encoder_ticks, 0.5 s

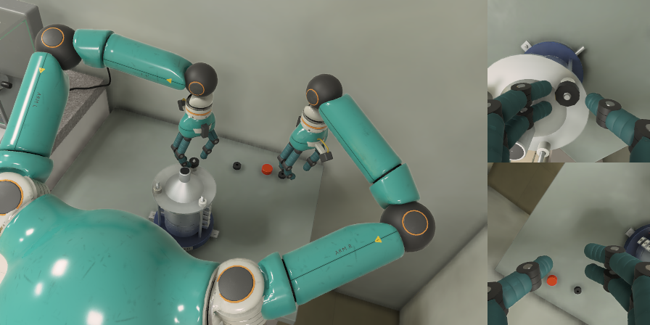R joints 122 81 -66 106 113 -106 -79, 456 -246 263, 0 0 -100, -73 69 0, 31, tips 0 -25 145, 12 23 146, -12 24 147. L joints 143 48 -90 103 -58 84 43, 415 9 216, -4 0 -100, 79 -61 -3, 33, tips 0 25 146, 12 -25 147, -12 -24 147. Torso joints 394. Base. Camera -238 -270 999, 65 15 -74, 35 -93 12
3441,2968,1299,3253,3334,839,1146,31,0,-25,145,12,23,146,-12,24,147,3673,2598,1023,3216,1392,2999,2539,33,0,25,146,12,-25,147,-12,-24,147,394,0,0,2048

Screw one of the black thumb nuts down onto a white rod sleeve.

3442,2968,1299,3253,3334,839,1146,31,0,-25,145,12,23,146,-12,24,146,3767,2593,899,3218,1462,2925,3202,33,0,25,146,12,-26,147,-12,-24,147,394,0,0,2048
